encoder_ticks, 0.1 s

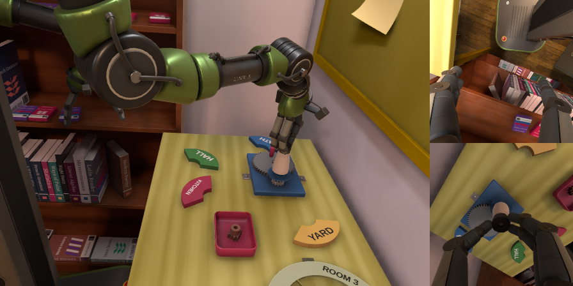R joints -18 10 80 12 -52 161, 566 -46 937, 0 0 -100, -84 -54 0, 25, tips 0 -23 145, 12 19 146, -12 18 146. L joints 0 -46 121 0 -109 0, 107 221 913, 10 0 -100, -100 0 -10, 126, tips 0 75 145, 12 -74 147, -12 -74 147. Torso joints 815. Camera 174 -642 1339, 28 81 -51, 96 -28 7
1845,2166,2961,2185,1454,3879,25,0,-23,145,12,19,146,-12,18,146,2051,1522,3421,2046,810,2044,126,0,75,145,12,-74,147,-12,-74,147,815

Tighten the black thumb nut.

1863,2174,2950,2282,1418,3718,32,0,-27,145,12,24,146,-12,24,146,2051,1522,3420,2047,810,2044,126,0,75,145,12,-74,147,-12,-74,147,815
